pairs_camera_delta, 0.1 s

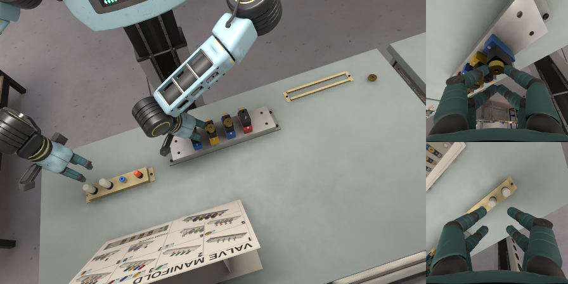R -369 76 685, 14 43 89, -93 -26 27, 33, tips 18 -24 131, 19 25 131, -19 25 131, -19 -24 131. L -56 -44 748, 33 4 94, -86 -40 32, 20, tips 19 17 131, 19 -19 132, -19 -5 128, -19 7 128. Base. Camera 763, -14 -43 -89

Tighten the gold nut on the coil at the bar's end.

R: position x=+0 y=+0 z=+0 index index_x=+0 index_y=-1 index_z=+0 middle middle_x=+0 middle_y=+0 middle_z=+0 ring ring_x=+0 ring_y=+0 ring_z=+0 | L: position x=+8 y=+5 z=-3 rotation rx=+4.9 ry=+15.5 rz=+31.0 grip=-15 thumb thumb_x=-1 thumb_y=-11 thumb_z=-4 index index_x=+0 index_y=+18 index_z=-6 middle middle_x=+0 middle_y=+5 middle_z=-3 ring ring_x=+0 ring_y=-5 ring_z=-3
